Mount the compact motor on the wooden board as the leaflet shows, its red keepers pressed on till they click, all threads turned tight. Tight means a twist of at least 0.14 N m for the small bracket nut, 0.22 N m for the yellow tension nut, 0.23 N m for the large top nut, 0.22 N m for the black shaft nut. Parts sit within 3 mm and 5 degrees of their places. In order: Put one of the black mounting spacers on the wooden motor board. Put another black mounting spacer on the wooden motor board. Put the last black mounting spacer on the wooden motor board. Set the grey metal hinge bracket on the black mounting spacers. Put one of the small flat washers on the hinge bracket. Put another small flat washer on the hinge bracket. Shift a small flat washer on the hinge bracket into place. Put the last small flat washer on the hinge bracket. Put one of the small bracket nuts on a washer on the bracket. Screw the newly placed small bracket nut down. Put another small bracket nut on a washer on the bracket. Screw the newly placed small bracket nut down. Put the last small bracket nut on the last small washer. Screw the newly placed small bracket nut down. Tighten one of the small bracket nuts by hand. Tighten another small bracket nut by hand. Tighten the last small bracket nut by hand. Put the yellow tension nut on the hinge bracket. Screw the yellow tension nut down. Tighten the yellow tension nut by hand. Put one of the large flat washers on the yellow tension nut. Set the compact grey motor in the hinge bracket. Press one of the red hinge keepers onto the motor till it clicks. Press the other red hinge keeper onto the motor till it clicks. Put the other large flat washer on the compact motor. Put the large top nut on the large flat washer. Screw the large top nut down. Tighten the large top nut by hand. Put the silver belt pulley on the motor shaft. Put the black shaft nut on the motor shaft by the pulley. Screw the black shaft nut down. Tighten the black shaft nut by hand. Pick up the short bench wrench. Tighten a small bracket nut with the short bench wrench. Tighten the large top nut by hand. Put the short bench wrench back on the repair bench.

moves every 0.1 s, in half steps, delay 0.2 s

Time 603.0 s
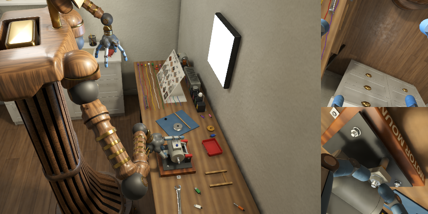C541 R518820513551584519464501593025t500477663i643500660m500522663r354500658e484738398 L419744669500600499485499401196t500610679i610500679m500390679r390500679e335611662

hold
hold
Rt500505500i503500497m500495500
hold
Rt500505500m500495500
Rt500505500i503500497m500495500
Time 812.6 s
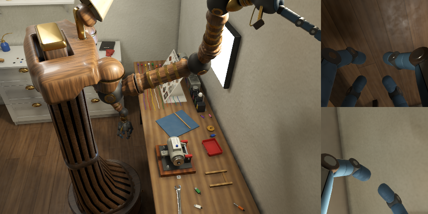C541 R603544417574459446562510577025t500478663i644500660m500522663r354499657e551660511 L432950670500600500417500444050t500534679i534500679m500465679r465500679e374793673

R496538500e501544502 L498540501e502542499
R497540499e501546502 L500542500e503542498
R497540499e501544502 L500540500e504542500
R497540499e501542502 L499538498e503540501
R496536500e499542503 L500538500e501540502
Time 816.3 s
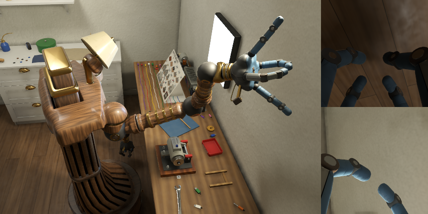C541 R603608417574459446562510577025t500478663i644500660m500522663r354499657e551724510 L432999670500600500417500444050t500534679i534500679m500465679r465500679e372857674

R497522499e500526500 Le485514514
R495524499e501528502 L502498499e485514514
R495530499e501534502 Le483516515
R497534499e501538502 Le482518516
R497536499e501540502 Le481520519
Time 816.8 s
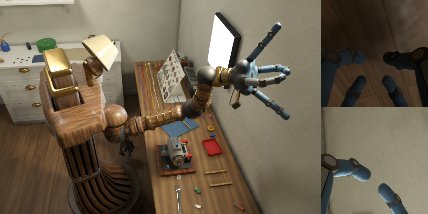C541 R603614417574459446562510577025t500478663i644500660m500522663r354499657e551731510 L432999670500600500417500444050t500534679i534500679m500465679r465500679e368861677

R497538499e501542502 Le481520519
R497540499e501544502 Le482522516
R497542499e501544502 Le482520516
R495542499e501544502 Le484520517
R497540499e501544502 Le484520517
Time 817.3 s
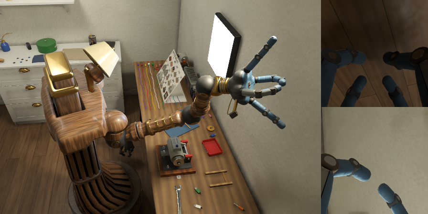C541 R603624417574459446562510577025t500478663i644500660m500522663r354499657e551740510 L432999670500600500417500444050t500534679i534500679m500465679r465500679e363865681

R497538499e501542502 Le485522514
R497536499e500540500 Le485522514
R496532498e498538501 Le488522514
R496530498e498534501 Le489518513
R496526500e501528502 Le492516510
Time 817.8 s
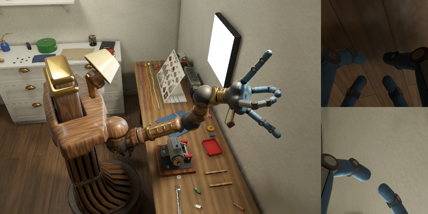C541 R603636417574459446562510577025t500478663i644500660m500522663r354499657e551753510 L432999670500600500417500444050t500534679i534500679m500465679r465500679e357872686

R497520499e501524502 L500502500e494512506
R497516499e501518502 Le498510504
R496510498e501514502
R497504499
hold
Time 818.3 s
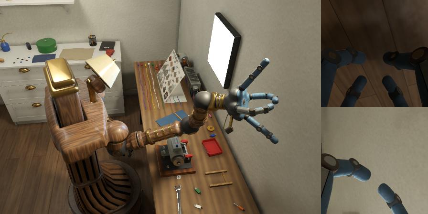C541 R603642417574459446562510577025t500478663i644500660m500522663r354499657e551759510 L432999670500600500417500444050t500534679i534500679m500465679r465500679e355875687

hold
hold
L514504496500502496500
R496500498 L533508492498504489500
L553512487495504484500
L566516486495506480500
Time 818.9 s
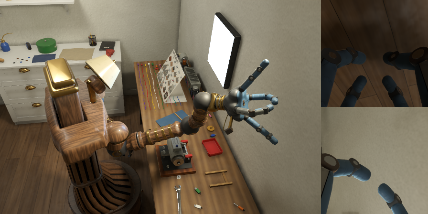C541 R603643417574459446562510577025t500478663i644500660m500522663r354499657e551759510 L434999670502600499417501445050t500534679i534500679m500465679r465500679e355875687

L572518484494508478500
L574516483494508475500
L572516484494506475500
L574516483494506475500
L572516484495508477500
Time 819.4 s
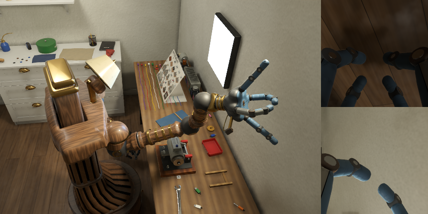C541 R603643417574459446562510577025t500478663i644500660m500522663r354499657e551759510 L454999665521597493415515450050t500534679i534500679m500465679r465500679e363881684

L568516485495508477500
L554512488496506481500
L537508492497504488500
L519504496
hold
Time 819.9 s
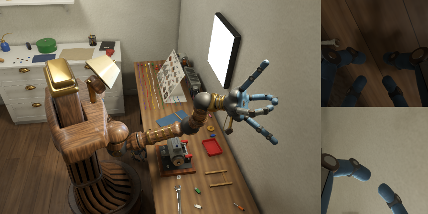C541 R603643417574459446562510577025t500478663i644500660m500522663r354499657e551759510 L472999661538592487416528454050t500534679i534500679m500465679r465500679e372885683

L500498500499500498500
hold
hold
L513504494500498496500
L529510487498494489500
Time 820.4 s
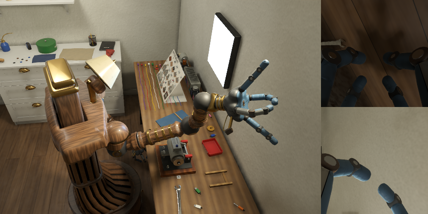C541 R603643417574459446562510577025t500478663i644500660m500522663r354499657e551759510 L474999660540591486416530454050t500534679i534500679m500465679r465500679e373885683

L540514481496492486500
L546514479495492484500
L549516480497492483500
L548516478498490485500
L548516478497490483500
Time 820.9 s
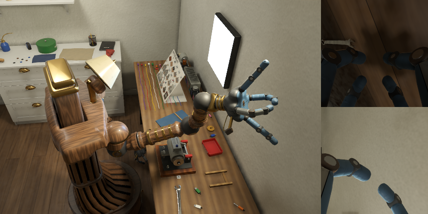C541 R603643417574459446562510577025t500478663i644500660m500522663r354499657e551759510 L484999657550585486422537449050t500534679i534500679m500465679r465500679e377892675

L549514480497492483500
L549516477497492483500
L548516478497490483500
L538514482496492486500
L529508487498494489500
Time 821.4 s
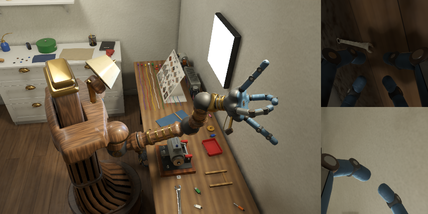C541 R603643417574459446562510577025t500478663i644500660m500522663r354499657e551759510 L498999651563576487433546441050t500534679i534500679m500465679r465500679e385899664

L516504492
hold
hold
hold
L514502496501500497500t500497500i497500500m500503500r503500500
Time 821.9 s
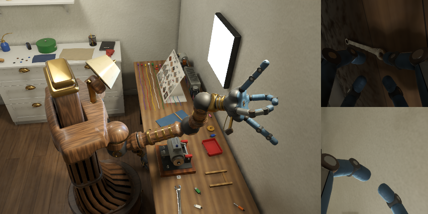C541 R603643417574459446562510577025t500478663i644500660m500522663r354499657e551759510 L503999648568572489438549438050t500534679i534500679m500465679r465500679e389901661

L526506493500500496500t500496498i495500498m500505498r505500498
L533508492499500494500t500489496i485500494m500515494r515500494
L536508494499498494500t500497499i496500499m500504499r504500499
L538508493499500494500t500493498i490500496m500511496r510500496
L535508493499500494500t500506502i507500503m500493503r493500503
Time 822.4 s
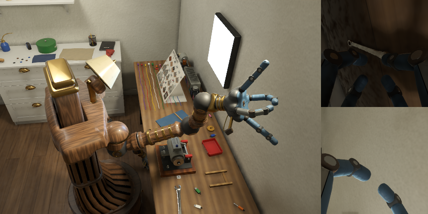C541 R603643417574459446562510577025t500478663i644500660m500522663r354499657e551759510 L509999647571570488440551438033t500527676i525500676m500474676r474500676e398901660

L535506495r493500503
L533508492501498495500
L523508495t500502501i504500502
L514508496501500497500
L509508499499500498500
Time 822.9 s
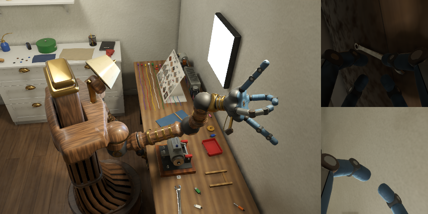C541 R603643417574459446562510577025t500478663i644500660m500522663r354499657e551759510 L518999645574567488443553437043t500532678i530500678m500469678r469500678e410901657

L506510499
L506510499
L504512500
L503512498
L503510498
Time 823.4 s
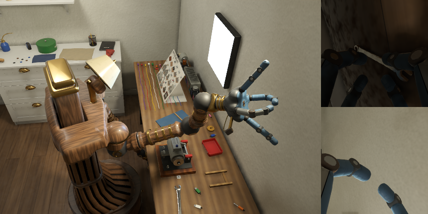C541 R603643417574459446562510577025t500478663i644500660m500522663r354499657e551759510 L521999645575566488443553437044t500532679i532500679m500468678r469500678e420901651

hold
hold
Lt500503502
Lr497502502
Lt500501502i497500500m500502501r500502502
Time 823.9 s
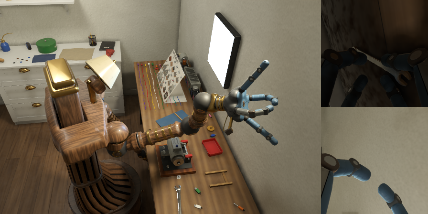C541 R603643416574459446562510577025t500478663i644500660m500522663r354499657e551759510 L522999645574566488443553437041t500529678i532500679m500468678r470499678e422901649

L498502501t500501501i496500499m500502500r501502500
Lt500497499i491500497m500508497r506501498
Lt500494497i487500494m500512494r511501495
Lt500494498
Li494500497
Lt500506504i510500505m500492505r491501505
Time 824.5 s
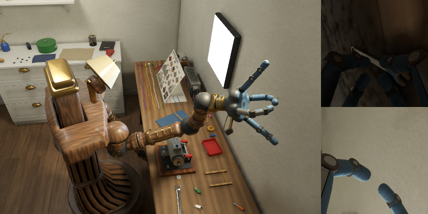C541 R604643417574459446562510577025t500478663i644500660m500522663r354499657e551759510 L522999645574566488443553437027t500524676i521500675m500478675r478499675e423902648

Lt500507503r490501505
Lt500504502i507500504m500492504r493500504
Lt500499500i496500499m500502499r503500499
L497500499t500495498i490500496m500508496r508500497
Lt500494497i489500495m500511495r510500495
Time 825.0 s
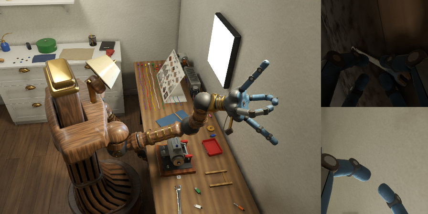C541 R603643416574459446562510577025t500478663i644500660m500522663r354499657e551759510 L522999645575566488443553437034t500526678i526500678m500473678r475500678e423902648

L498498501t500495497i492500496
Lt500497499i496500498r504500498
Lt500503504i507500505m500495505r493500505
Lt500506503i506500504m500494504r493500504
Lt500501500i499500500m500501500r500500501
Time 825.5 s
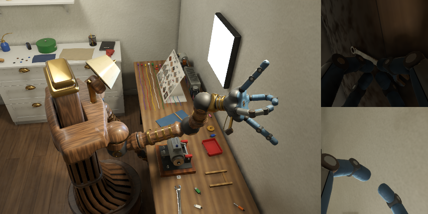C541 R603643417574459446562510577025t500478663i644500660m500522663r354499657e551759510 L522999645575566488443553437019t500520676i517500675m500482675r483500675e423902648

Lt500501501i502500501m500498501r498500501
Lt500497499i498500499m500502499r502500499
Lt500495499i495500498m500506498r505500498
Lt500493497i492500496m500509496r508500496
Lt500500502i502500503m500499503r499500503
L497498499t500503501i503500502m500497502r497500502
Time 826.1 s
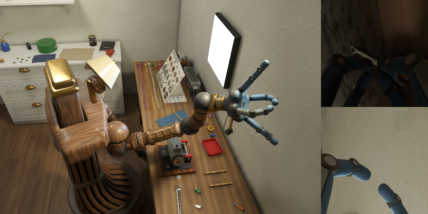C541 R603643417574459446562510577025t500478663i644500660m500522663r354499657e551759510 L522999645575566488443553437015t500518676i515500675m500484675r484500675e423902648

Lt500499500i498500500m500501500r502500500
Lt500501501i503500501m500498501r498500501
Lt500500501i499500500m500501500r501500500
Lt500498499i496500498m500505498r504500498
Lt500494496i491500495m500510495r509500495
L498498501t500501501i504500502m500496502r496500502
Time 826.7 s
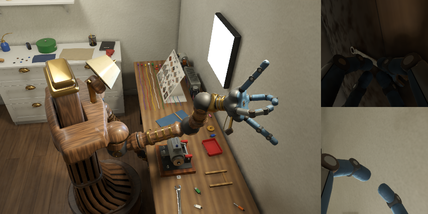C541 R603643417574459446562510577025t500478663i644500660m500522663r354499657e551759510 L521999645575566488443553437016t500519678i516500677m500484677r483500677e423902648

L492498502r493500504
L483498503501500502500
L476498503
L474496504500500504500
L474498504t500502501
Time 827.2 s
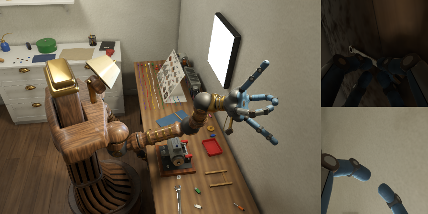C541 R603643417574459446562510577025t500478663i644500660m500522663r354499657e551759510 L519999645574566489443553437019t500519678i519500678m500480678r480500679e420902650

L474498504499500503500
L473500502500500504500
R497498502 L474500504r499502500
L480500502
hold
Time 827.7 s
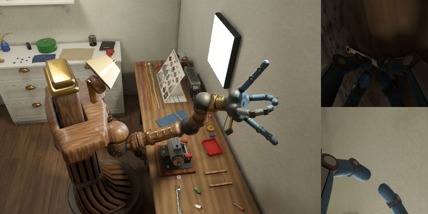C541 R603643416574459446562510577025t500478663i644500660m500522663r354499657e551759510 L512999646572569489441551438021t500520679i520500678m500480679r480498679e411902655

Lr499503501
Lt500502501
hold
Lr498504501
Le496504498
Le493504492
L499500498e494504490
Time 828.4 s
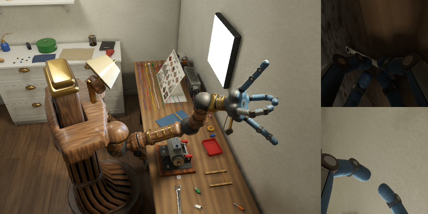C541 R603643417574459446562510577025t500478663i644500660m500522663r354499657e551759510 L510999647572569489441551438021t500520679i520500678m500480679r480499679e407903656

Lr498504501e498504489
Le498504489
Le498504489
Le498504489
Le498504489
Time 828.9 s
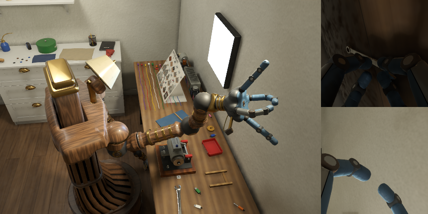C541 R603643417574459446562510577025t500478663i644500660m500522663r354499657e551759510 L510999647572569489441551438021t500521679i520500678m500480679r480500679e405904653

Le498504489
Le498504489
Lr498504501e500504488
Lt500500501e500504488
Le500504488
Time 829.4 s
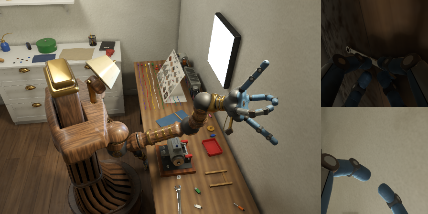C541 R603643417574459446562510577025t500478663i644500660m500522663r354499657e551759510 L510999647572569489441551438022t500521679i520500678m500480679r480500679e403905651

Le500504488
Lt500500499e500504488
Le500504488
Le500504488
Lr497503501e500502488
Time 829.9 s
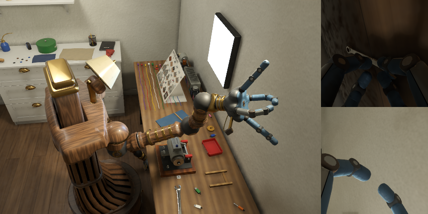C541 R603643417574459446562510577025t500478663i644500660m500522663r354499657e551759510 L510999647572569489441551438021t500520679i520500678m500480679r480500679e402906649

Le500502488
Le500504488
Le500504488
Le500504488
Le501504486
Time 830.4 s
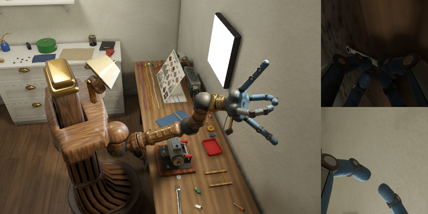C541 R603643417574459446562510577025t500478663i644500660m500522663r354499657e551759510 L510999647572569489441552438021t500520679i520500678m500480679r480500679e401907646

Le501504486
Le501504486
Lt500500501e500504484
Le500504484
Le501504483
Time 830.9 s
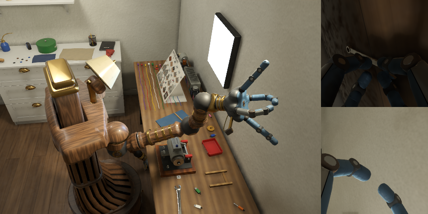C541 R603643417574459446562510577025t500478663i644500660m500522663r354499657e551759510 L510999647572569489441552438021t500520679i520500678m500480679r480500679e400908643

Le500504481
Le502504480
Lt500501500r496502502e501504478
Le501506478
Le503506477
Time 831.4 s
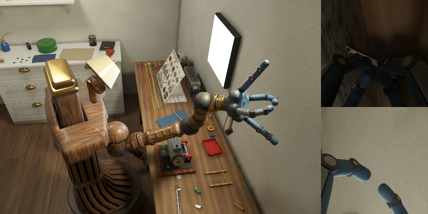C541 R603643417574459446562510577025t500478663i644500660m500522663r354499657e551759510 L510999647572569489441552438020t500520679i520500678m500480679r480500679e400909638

Le504504476
L498500497499500503500e504504476
Le504504476
Lr497502501e506504475
Le507504477
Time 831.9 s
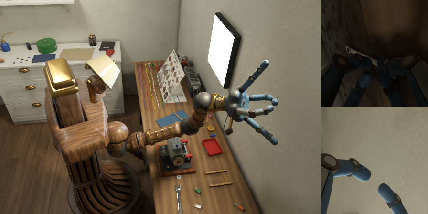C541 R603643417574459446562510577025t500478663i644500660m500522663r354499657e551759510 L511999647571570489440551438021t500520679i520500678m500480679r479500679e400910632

Lr498502501e506504480
Le507502481
L496502498
L492504498500502500500e502502492
L486504499e499502491
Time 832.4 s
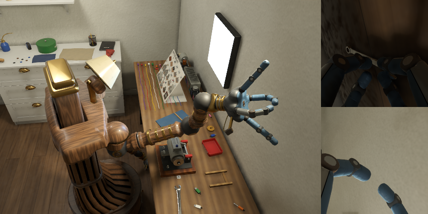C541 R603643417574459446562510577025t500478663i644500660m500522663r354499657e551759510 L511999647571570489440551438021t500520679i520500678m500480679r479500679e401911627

L479504501499504503500t500501500e494502487
L474502504500504504500e492502479
L466502506501506506500r498504500e494504464
L462502507501506506500t500503501
L457500510500506507500
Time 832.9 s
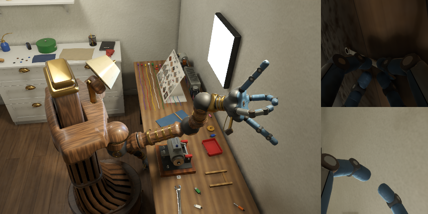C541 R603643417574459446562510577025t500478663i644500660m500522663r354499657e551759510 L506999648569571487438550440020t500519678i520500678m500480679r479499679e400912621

L452500510501508509500r499504501
L451502511502508511500
L451502511502508511500t500502502
L450502514502508511500
L452502513502508511500
